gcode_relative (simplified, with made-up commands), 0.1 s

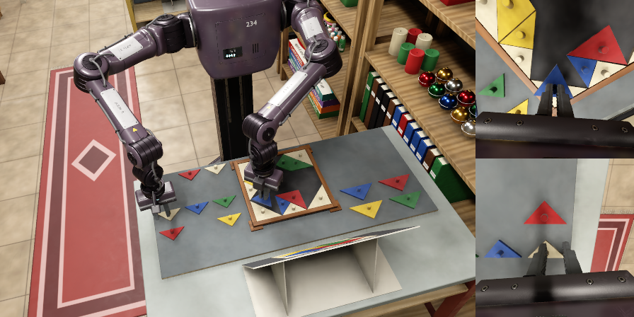R 498 -385 65, 0 0 -100, 7 -100 0, 24. L 526 -57 74, 0 0 -100, 66 75 1, 6. Base. Camera 1306 -295 1153, -66 14 -74, 26 97 -5

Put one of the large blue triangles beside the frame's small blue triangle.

T1 G91 G1 X-0.2 Y1.7 Z0.8
T2 G91 G1 X-0.2 Y1.8 Z0.1 A-0.2 B0.0 C0.0 S6.3
M100 (base) 0.3 19.5 -1.6
